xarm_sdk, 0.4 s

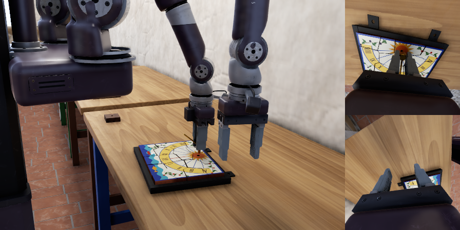R 318 -319 145, -1 1 -100, -95 33 1, 62. L 379 -73 67, 0 1 -100, -23 -97 -1, 19. Base. Camera -136 -828 431, 47 84 -29, 87 -49 1
right.set_servo_cartesian([317.6, -318.8, 145.2, 179.4, 0.1, -109.1])
right.set_gripper_position(559)
left.set_servo_cartesian([379.0, -73.3, 66.7, -179.7, 0.3, -13.3])
left.set_gripper_position(168)
base.move(0.0, 0.0, 0.0)

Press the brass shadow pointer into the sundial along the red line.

right.set_servo_cartesian([317.4, -319.1, 145.1, 179.4, 0.2, -109.1])
left.set_servo_cartesian([379.6, -73.5, 61.7, -179.8, 0.2, -13.1])
left.set_gripper_position(2)
base.move(0.0, 0.1, 0.0)
